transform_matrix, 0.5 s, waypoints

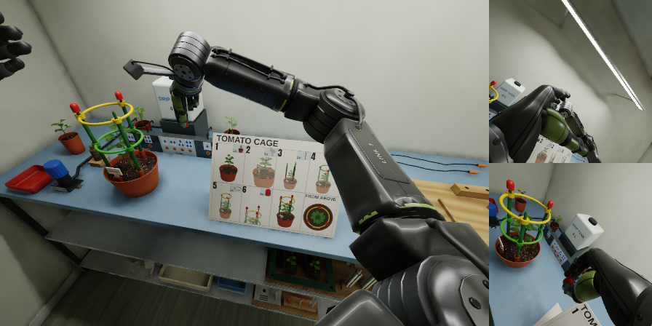R 629 -142 1151, 10 8 -99, 99 -13 9, 12, tips 14 33 124, 21 59 126, 2 62 128, -10 40 66, -21 39 59. L 404 78 1379, -33 -94 7, -90 29 -34, 96, tips 15 12 123, 21 -106 124, 4 -106 125, -13 -107 122, -28 -104 102. Base. Head -30 40. Camera 101 -40 1422, 66 -38 -64, -50 -87 0
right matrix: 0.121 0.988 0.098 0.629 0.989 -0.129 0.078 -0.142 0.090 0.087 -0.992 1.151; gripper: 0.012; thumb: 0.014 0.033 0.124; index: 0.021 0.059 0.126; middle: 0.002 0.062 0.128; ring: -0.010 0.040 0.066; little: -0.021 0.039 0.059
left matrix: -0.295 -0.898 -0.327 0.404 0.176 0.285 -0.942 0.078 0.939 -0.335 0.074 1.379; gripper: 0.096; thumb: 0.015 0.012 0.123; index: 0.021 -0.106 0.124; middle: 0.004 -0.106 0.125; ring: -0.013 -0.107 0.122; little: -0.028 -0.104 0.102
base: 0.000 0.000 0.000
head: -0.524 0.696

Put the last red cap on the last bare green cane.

right matrix: 0.122 0.988 0.099 0.628 0.988 -0.130 0.080 -0.143 0.092 0.088 -0.992 1.152; gripper: 0.000; thumb: 0.014 0.039 0.122; index: 0.021 0.057 0.125; middle: 0.002 0.059 0.127; ring: -0.010 0.040 0.065
left matrix: -0.296 -0.897 -0.328 0.401 0.175 0.286 -0.942 0.077 0.939 -0.336 0.072 1.380
base: 0.075 0.065 0.000
